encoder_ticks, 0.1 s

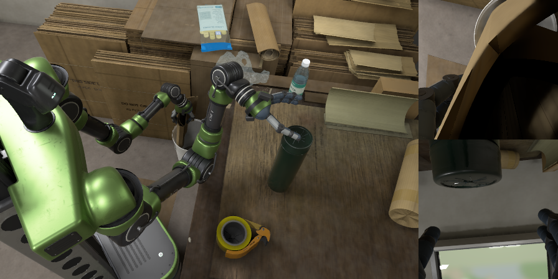R joints -19 52 108 -100 -107 -80, 630 -269 1084, 68 -68 -28, 71 71 0, 123, tips 0 -71 145, 12 70 147, -12 70 147. L joints 16 17 82 26 -78 125, 590 333 479, -8 10 -99, 78 -61 -13, 37, tips 0 29 145, 12 -25 146, -12 -27 146. Torso joints 299. Camera 78 -581 1781, 35 46 -82, 81 -59 2
1832,2637,3281,911,834,1136,123,0,-71,145,12,70,147,-12,70,147,2228,2242,2983,2340,1156,3474,37,0,29,145,12,-25,146,-12,-27,146,299

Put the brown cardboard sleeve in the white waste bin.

1833,2637,3281,911,834,1137,124,0,-71,146,12,70,147,-12,70,147,2223,2251,2974,2340,1162,3504,22,0,24,144,12,-24,146,-12,-24,145,299
